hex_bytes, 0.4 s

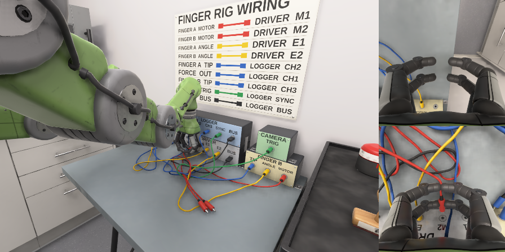R -2 349 696, 0 100 -1, -76 1 65, 0, tips 19 -7 131, 18 5 131, -18 10 129, -18 -11 129. L -293 310 761, 0 100 0, -76 0 65, 20, tips 18 18 131, 18 -18 130, -18 -19 131, -18 18 130. Base. Camera 370, 0 32 95, 100 -1 0

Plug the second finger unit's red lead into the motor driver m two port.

7ED800807800800800FFF800800800800800800800800800800800800800800800800800800D78800800800800800800800800800800800800800800800
